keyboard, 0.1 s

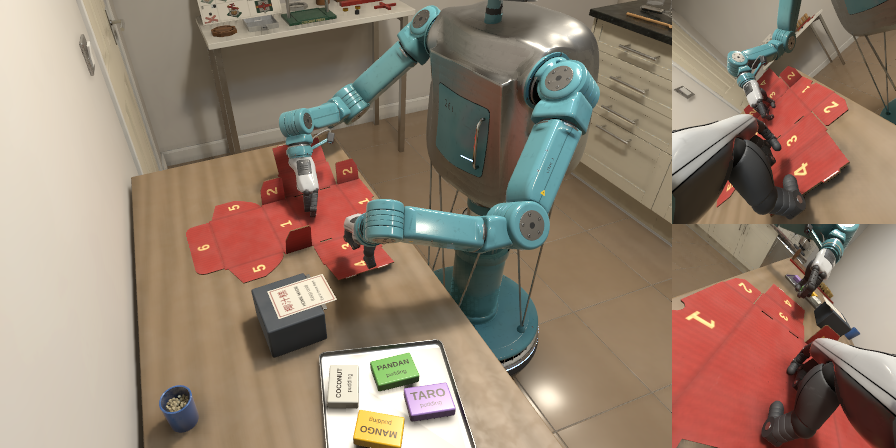R -107 770 1036, -1 100 -1, 12 -1 -99, 28, tips 16 17 106, 16 77 107, 6 43 74. L 9 728 810, -6 99 10, 44 12 -89, 26, tips 16 -20 106, 16 -77 107, 6 -43 74. Base. Camera 769, -4 62 78, 100 6 0

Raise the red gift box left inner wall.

R> z5 L> f11 z2 thumb 0 1 1
